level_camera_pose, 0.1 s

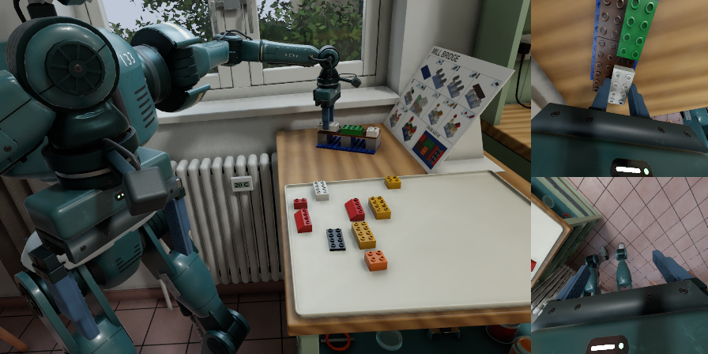R -148 239 253, 0 100 0, -53 0 -85, 110. L 171 388 1064, -1 100 0, -47 0 -88, 30. Base. Camera 1315, -4 47 88, 100 9 0
R463560313500600500447500415110 L543597516499600500453500412030 B500500500

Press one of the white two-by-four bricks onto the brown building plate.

L543599516499600500453500412001
